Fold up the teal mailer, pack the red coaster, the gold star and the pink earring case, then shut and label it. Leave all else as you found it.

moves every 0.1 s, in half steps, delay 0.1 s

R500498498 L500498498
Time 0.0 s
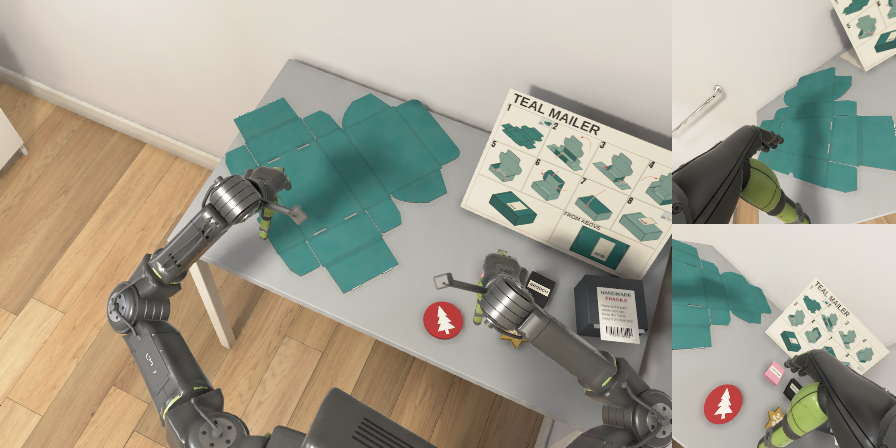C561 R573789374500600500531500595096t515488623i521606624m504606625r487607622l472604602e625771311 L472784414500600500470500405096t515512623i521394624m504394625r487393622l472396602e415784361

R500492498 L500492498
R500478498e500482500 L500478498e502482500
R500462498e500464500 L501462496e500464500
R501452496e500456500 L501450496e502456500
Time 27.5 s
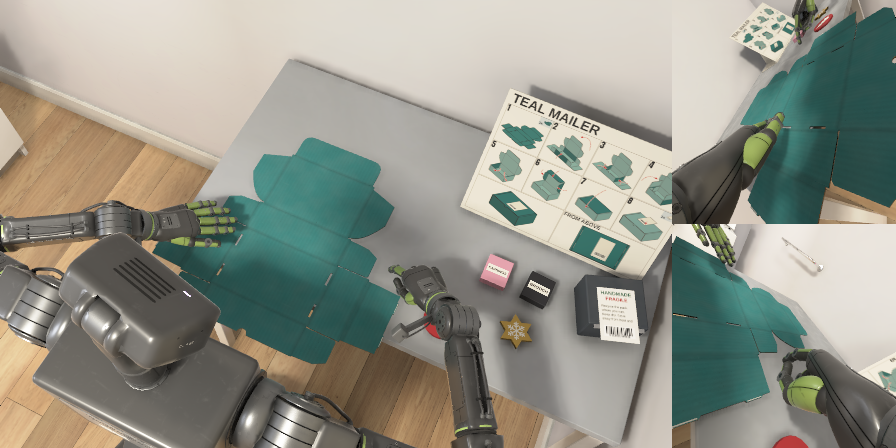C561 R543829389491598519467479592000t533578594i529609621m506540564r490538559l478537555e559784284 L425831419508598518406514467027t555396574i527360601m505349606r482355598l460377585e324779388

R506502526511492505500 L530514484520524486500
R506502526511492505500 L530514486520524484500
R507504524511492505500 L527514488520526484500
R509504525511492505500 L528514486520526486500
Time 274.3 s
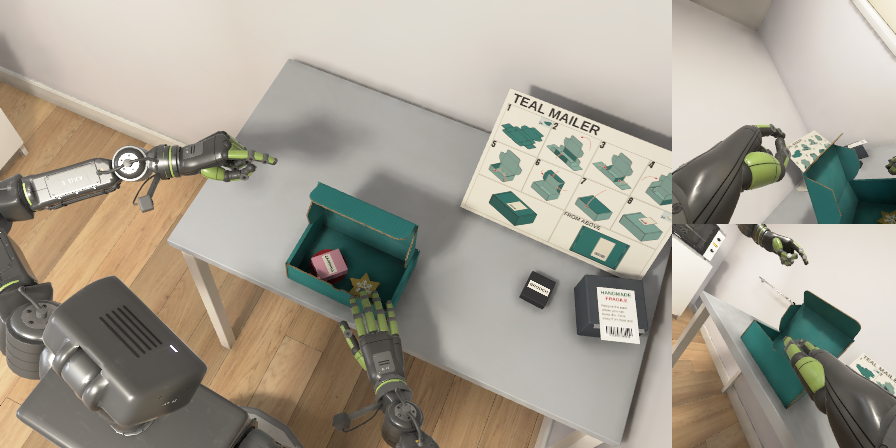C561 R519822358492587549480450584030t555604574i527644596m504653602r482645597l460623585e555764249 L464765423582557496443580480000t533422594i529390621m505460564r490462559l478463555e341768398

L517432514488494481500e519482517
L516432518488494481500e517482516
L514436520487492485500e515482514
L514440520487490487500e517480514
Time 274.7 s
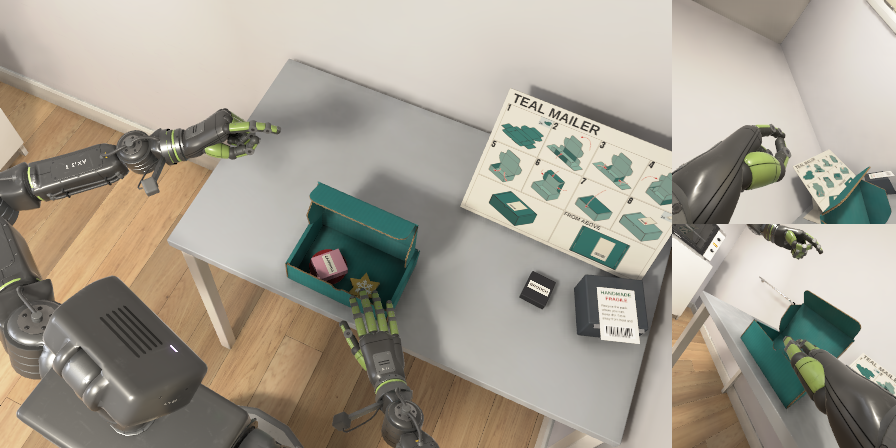C561 R519822358492587549480450584030t555604574i527644596m504653602r482645597l460623585e555764249 L468750427589544496456585471000t533422594i529390621m505460564r490462559l478463555e344765402

L514444520486490489500
L514450520485490493500
L515452516482492496500e516466512
L515458514484492500500e516466512
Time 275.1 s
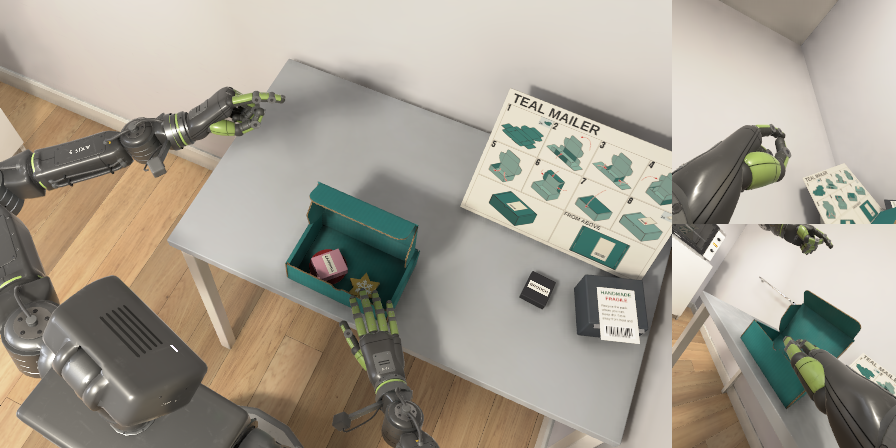C561 R519822359492587549480450584030t555604574i527644596m504653602r482645597l460623585e555764249 L472738432593538498465584458000t533422594i529390621m505460564r490462559l478463555e348759405

L515464514485492505500e518468512
L518470510484492507500e522472511
L523474507485492511500e528468513
L535488508487490522500e538464515
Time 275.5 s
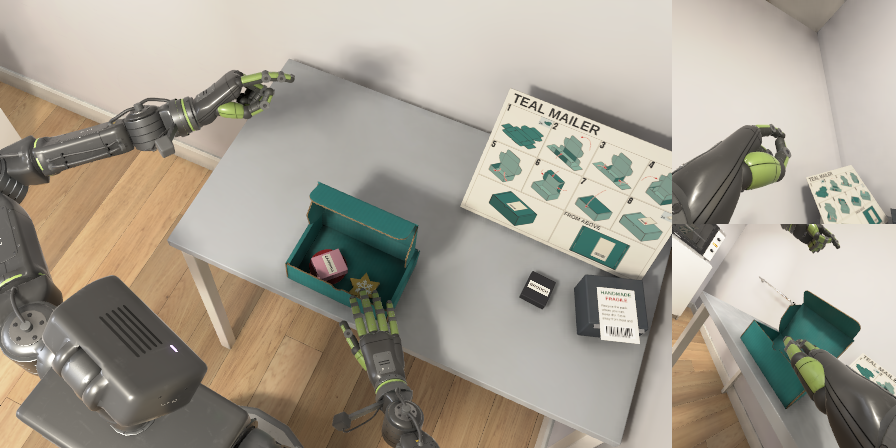C561 R519822358492587549480450584030t555604574i527644596m504653602r482645597l460623585e555764249 L476731435591541498465577446000t533422594i529390621m505460564r490462559l478463555e352752407

L551500503492490533500e557466521
L561514493498492543500e574474525
L560522487504494544500e583480523
L555536484504496544500e584492519
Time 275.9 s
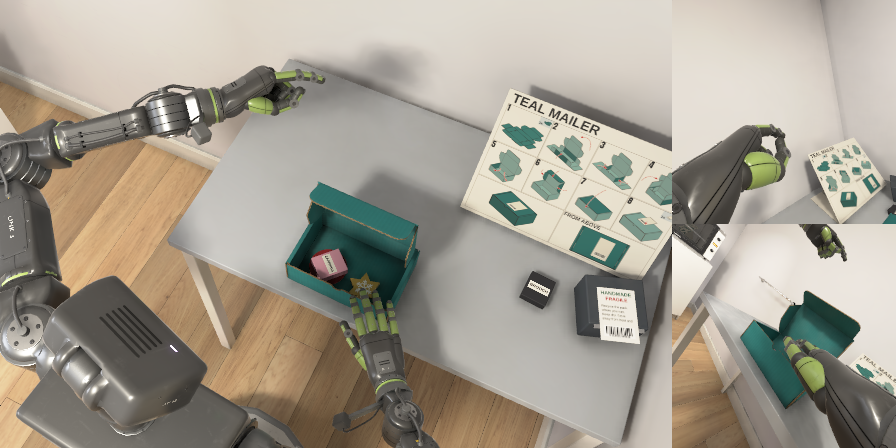C561 R520822358492587549480450584030t555604574i527644596m504653602r482645597l460623585e555764249 L487733435577563501450563440000t533422594i529390621m505460564r490462559l478463555e364745412

L548536480507498543500e585500515
L538532476507500541500e582504511
L532534475505500540500e581510506
L525532471502502537500e578506501
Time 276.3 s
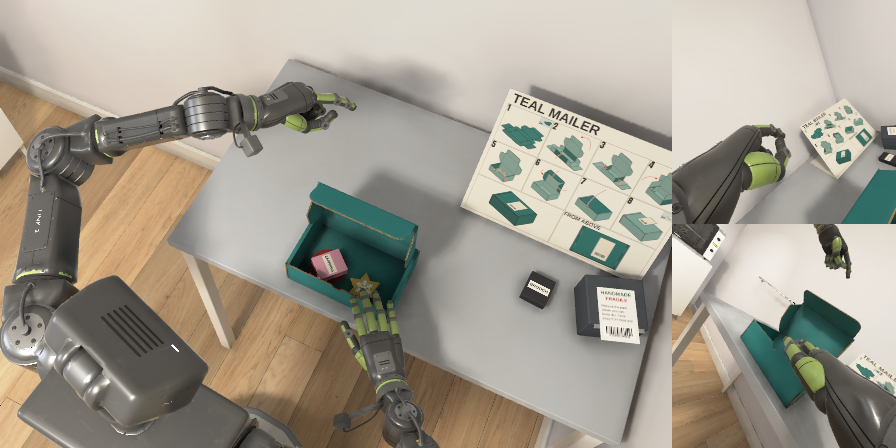C561 R520822359492587549480450584030t555604574i527644596m504653602r482645597l460623585e555764249 L497742431553584505433546442000t533422594i529390621m505460564r490462559l478463555e383744415

L520530468502504535500e570506498
L514528466501506533500e567508495
L510524465499506531500e559510493
L506522466500508529500e553510492
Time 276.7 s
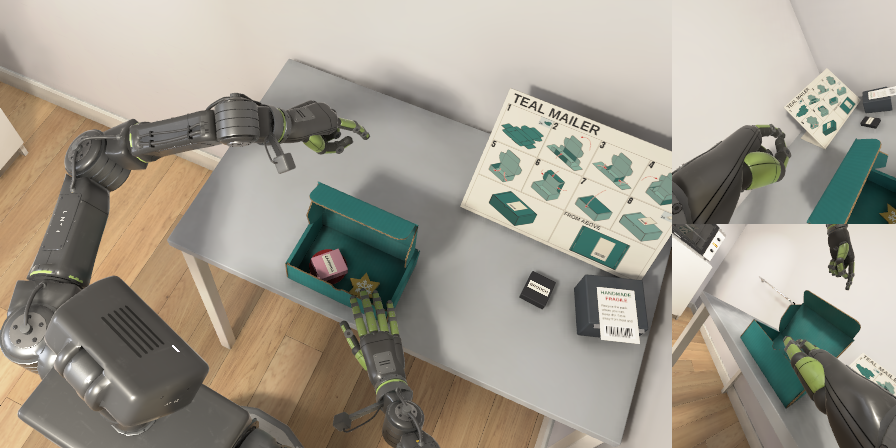C561 R520822358492587549480450584030t555604574i527644596m504653602r482645597l460623585e555764249 L501750424529596504421526445000t533422594i529390621m505460564r490462559l478463555e398746414

L503518468500508527500e547510490
L501518469499508522500e545510490
L498514471497508520500e537508490
L496510474498506518500e531504491
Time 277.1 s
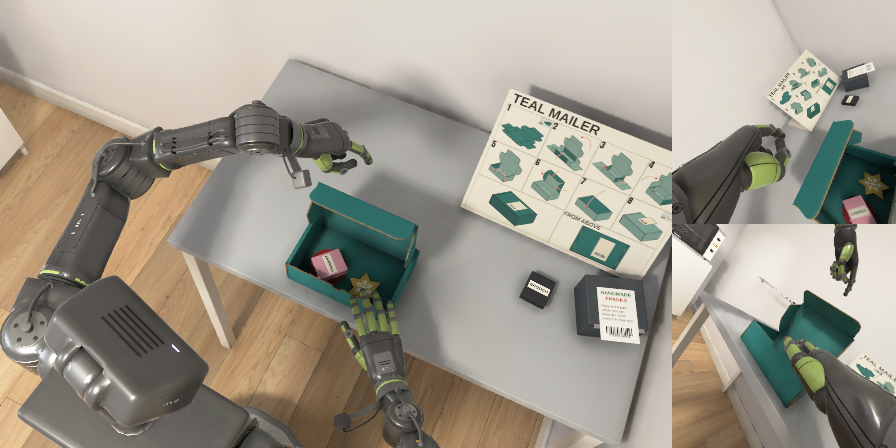C561 R520822358492587549480450584030t555604574i527644596m504653602r482645597l460623585e555764249 L502755417511599502414510450000t533422594i529390621m505460564r490462559l478463555e409749412

L495506478499506514500e527504492
L495504485498504510500e518504494
L496504491499502506500e515502495
L497500493499502504500
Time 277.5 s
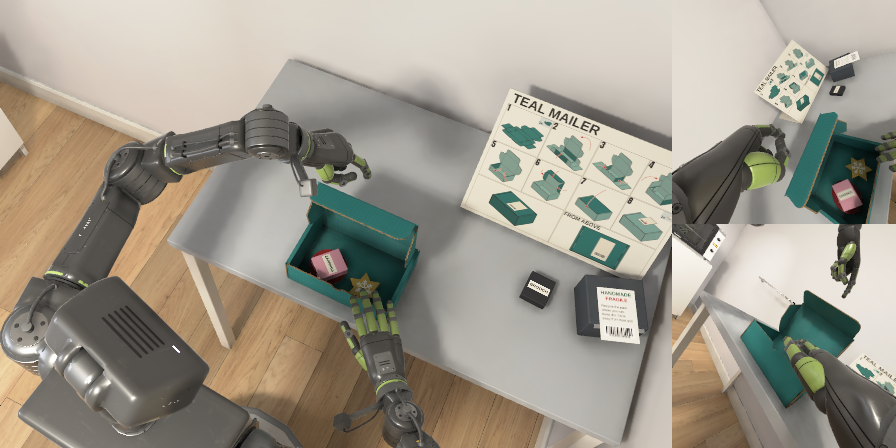C561 R520822358492587549480450584030t555604574i527644596m504653602r482645597l460623585e555764249 L501757413501600500412501453000t533422594i529390621m505460564r490462559l478463555e414750411

hold
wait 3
L496498501
L494498501
hold
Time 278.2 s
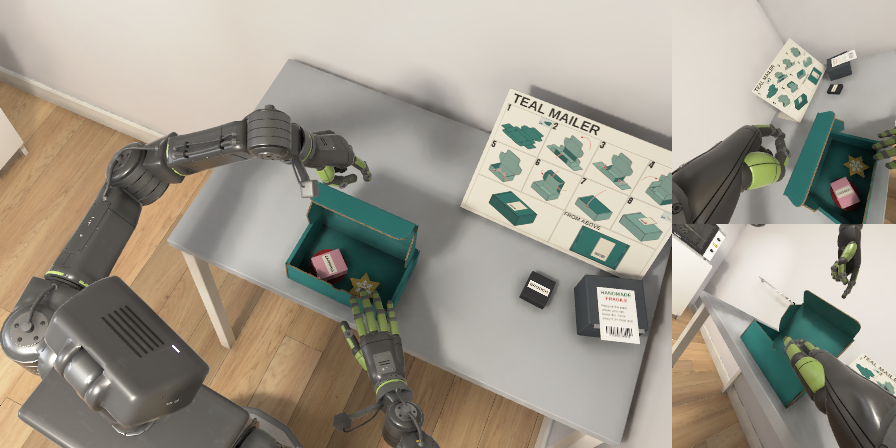C561 R520822358492587549480450584030t555604574i527644596m504653602r482645597l460623585e555764249 L501757412500600500411500454000t533422594i529390621m505460564r490462559l478463555e415750410

hold
hold
B501495502
B503483505
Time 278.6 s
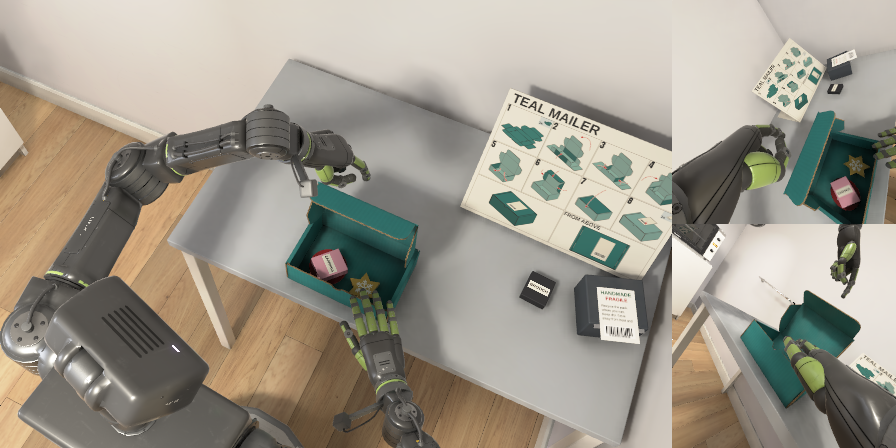C561 R520822358492587549480450584030t555604574i527644596m504653602r482645597l460623585e555764249 L500757412500600500411500454000t533422594i529390621m505460564r490462559l478463555e415750411

B506470510
B509460513
B510455514
B509456514
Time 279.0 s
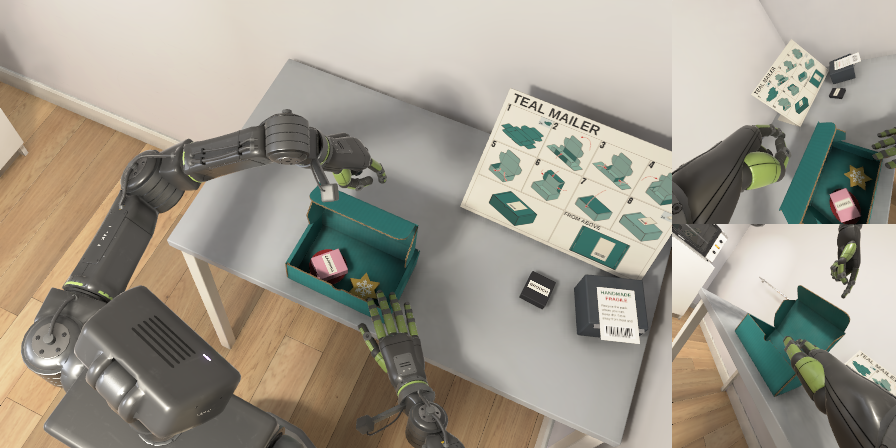C561 R531822357490587549477450584030t555604574i527644596m504653602r482645597l460623585e567764249 L510757410500600500413500451000t533422594i529390621m505460564r490462559l478463555e424750406

B507463512
B505475508
hold
hold
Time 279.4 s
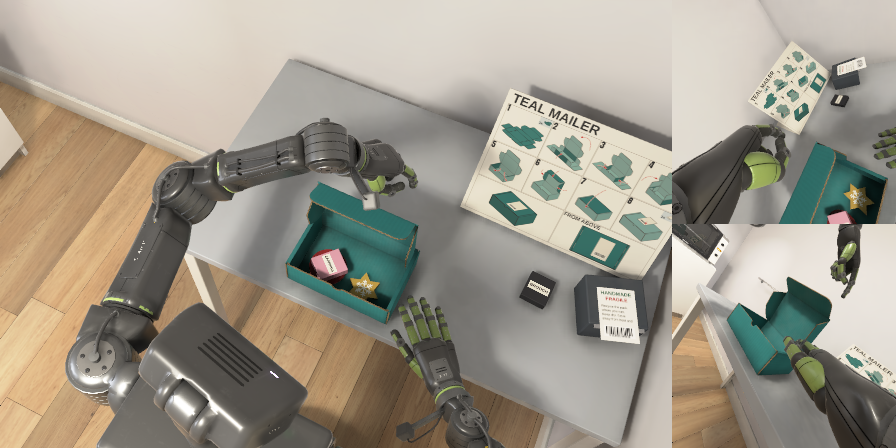C561 R544822355488586549475450583030t555604574i527644596m504653602r482645597l460623585e585764249 L522757408499600500414500448000t533422594i529390621m505460564r490462559l478463555e435750401

hold
R500498502500500500500
hold
hold
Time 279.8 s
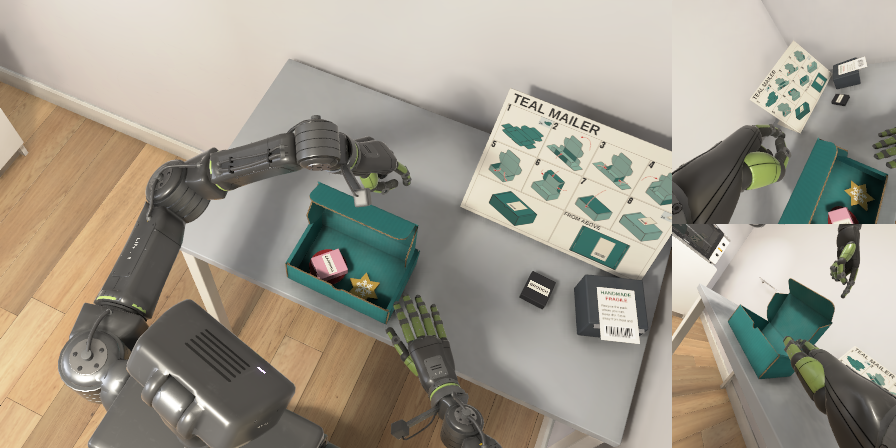C561 R542822356489587549475450583030t555604574i527644596m504653602r482645597l460623585e585764249 L519757409500600500414500448000t533422594i529390621m505460564r490462559l478463555e435750401

hold
hold
hold
L496498499t500501503i499500501m500500501
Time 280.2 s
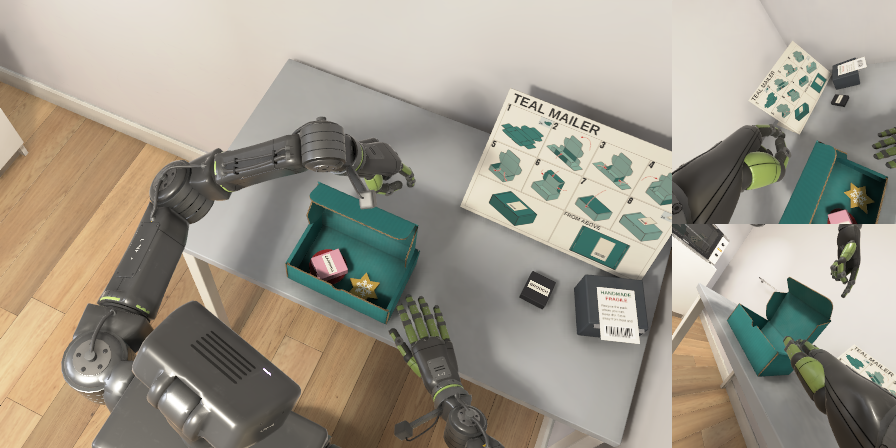C561 R543822356489587549475450583030t555604574i527644596m504653602r482645597l460623585e585764249 L521757408500600500414500448000t533422594i529390621m505460564r490462559l478463555e436750401

Lt499515516i497501502m500501513r500502504
Lt494541529i495503502m500490541r499501528l501504513
Lt489569528i494504502m499459556r498474557l500494539
R498498500 Lt486573514i495504502m499436546r497440557l496461552
